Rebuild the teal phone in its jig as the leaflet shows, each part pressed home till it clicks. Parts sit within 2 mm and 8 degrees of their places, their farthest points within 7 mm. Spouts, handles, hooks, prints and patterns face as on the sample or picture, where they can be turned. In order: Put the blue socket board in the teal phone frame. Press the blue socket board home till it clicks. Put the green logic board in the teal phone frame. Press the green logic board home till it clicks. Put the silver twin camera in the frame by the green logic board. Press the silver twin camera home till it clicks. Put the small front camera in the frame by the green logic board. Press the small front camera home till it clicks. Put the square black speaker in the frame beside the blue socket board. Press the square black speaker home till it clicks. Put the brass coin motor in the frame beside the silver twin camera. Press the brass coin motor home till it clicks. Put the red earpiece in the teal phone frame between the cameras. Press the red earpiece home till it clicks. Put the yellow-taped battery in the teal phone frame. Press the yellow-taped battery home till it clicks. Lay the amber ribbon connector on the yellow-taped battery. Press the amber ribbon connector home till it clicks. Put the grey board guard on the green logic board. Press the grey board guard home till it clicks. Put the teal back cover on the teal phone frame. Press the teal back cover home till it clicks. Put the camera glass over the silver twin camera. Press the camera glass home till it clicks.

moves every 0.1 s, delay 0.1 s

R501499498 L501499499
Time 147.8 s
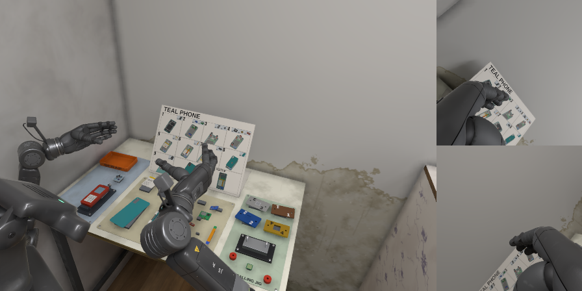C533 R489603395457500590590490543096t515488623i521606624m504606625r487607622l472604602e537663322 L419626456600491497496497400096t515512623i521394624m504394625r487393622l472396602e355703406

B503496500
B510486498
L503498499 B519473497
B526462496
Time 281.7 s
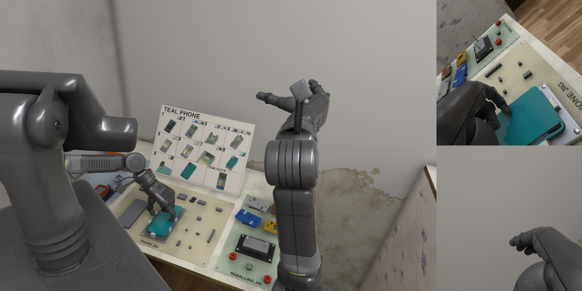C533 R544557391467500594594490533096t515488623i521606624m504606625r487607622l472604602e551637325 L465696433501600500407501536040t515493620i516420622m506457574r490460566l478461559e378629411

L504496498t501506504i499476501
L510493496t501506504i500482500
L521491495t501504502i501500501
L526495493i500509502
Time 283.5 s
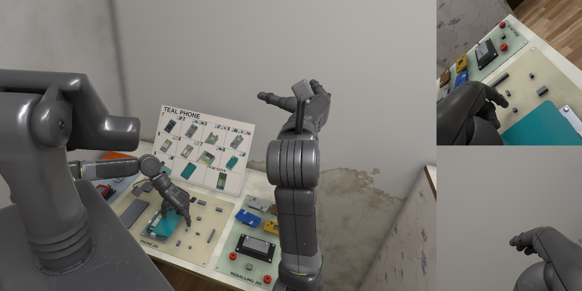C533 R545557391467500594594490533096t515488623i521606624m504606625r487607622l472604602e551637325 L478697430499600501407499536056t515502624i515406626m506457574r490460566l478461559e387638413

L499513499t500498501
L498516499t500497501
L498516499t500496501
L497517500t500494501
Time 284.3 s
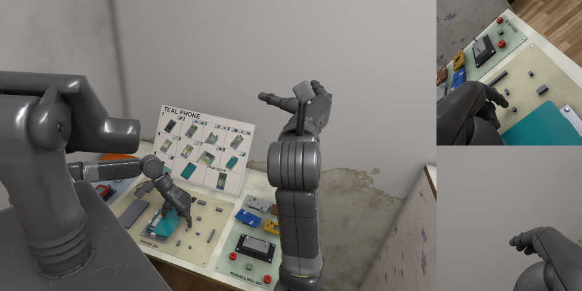C533 R545557390467500594594490533096t515488623i521606624m504606625r487607622l472604602e551637325 L479697430496600503406495535058t515504624i515406626m506457574r490460566l478461559e388639413

hold
L497517499t499491502
L497518499t499490501
hold
Lt499489501
hold
Lt499488501
L497518499
Lt499487501
L497516499
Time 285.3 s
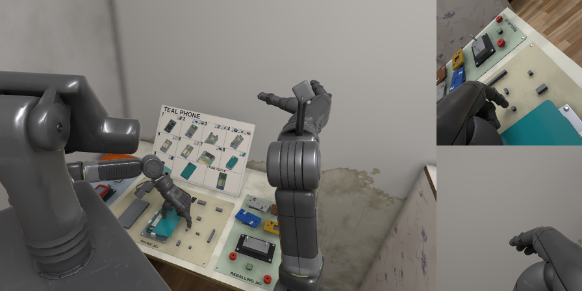C533 R545557390467500594594490533096t515488623i521606624m504606625r487607622l472604602e551637325 L478697430495600503406494535057t515503624i515406626m506457574r490460566l478461559e388639413

L497514499
L498510499t499487502
L499506499t500487502
L499503498
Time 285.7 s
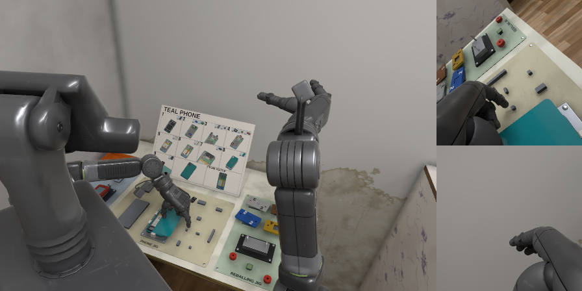C533 R544557391467500594594490533096t515488623i521606624m504606625r487607622l472604602e551637326 L478697431495600503407495535054t515500625i515406626m506457574r490460566l478461559e388638413

L500500498
L501497498
L502495498t500492501
L503495498t500494500
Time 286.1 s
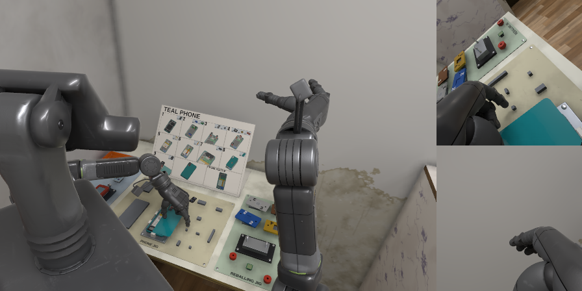C533 R544557392467500594594490533096t515488623i521606624m504606625r487607622l472604602e551637326 L477696430498600501407498536046t515492626i515406626m506457574r490460566l478461559e387637413

L502496498t500500499
L501497499t500508499
L500498499t500510499
hold
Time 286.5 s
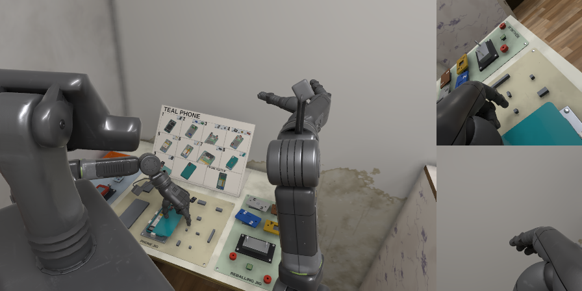C533 R545557391467500594594490533096t515488623i521606624m504606625r487607622l472604602e551637325 L478695430499600500407499536049t515495625i515406626m506457574r490460566l478461559e386637413

hold
L500499499
L498499499
L495499500501500502500
L491500501502500505500
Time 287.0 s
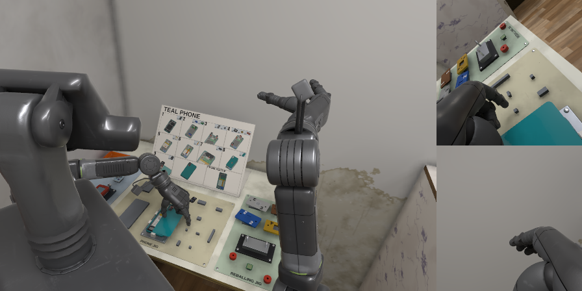C533 R545557391467500594594490533096t515488623i521606624m504606625r487607622l472604602e551637325 L478695430499600500407499536054t515500625i515406626m506457574r490460566l478461559e386636413

L487501501503499507500
L487501501503499507500
L489500501502499505500
L493500501501499503500
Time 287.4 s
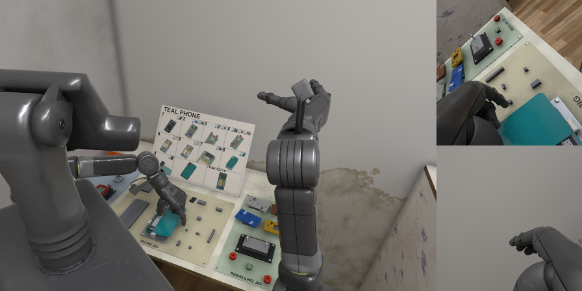C533 R545557391467500594594490533096t515488623i521606624m504606625r487607622l472604602e551637325 L472696431491600504407490535054t515500625i515406626m506457574r490460566l478461559e384633414

L494499501
L494499501500500501500
L494499501
L493500501
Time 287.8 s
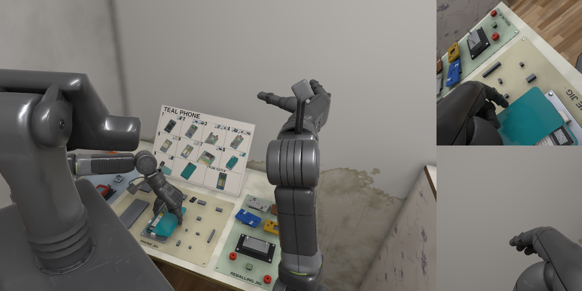C533 R545557391467500594594490533096t515488623i521606624m504606625r487607622l472604602e551637325 L470696432489599504407488534054t515500625i515406626m506457574r490460566l478461559e383631414

L493499501
L494499502
L494499502
L495500501
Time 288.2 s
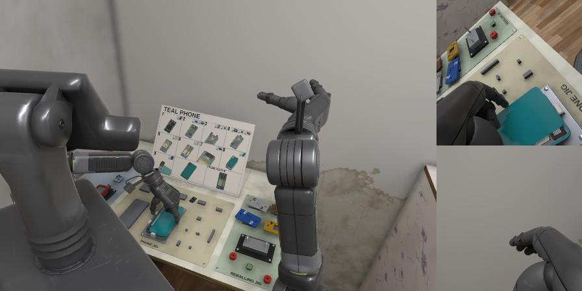C533 R545557391467500594594490533096t515488623i521606624m504606625r487607622l472604602e551637325 L467696433489599504407488534054t515500625i515405626m506457574r490460566l478461559e381629414

L496499500
hold
L499499499
hold
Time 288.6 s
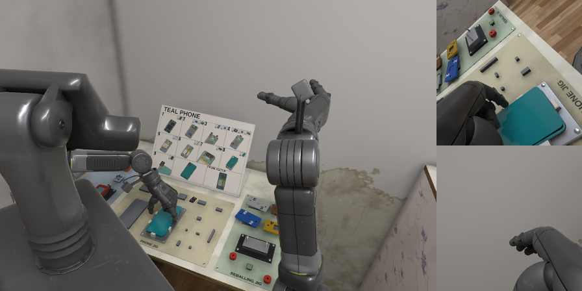C533 R545557391467500594594490533096t515488623i521606624m504606625r487607622l472604602e551637325 L466696433489599504407488534054t515500625i515405626m506457574r490460566l478461559e381628414

hold
hold
L500499500
L499499500
L498499500
